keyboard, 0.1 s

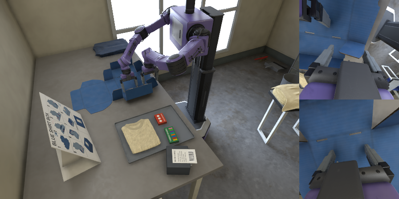R -185 875 1115, 13 94 -31, -92 0 -39, 94. L -34 802 1112, 1 100 1, 92 -1 39, 94. Base. Camera 894, -3 66 75, 100 5 0

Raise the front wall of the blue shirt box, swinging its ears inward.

L> a10 r3 s3
